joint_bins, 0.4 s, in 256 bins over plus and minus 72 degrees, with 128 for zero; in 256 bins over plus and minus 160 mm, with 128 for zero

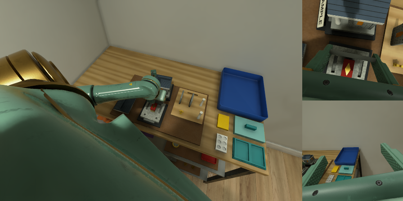R joints -20 46 59 112 -80 79 -76, 357 -467 475, 79 61 -7, 61 -79 9, 110. L joints 3 44 -26 117 42 -94 -88, 397 336 101, 44 20 -87, 42 -91 0, 79. Torso joints 462. Base. Head 46 55. Camera 81 52 669, 40 41 -82, 71 -70 0

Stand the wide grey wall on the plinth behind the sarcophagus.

128 128 128 128 128 128 128 255 128 127 127 126 126 131 127 165 128 128 128 128 128 128
